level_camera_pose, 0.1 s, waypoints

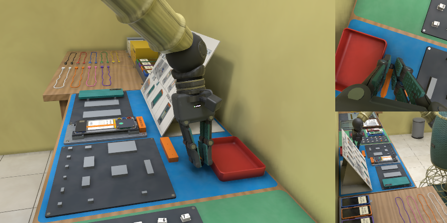R 78 326 513, 16 96 -24, -96 10 -27, 13. Camera 359, 1 39 92, 100 -2 0
R520582378516596476404510473013

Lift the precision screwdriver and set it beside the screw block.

R507574373516596478404510473010
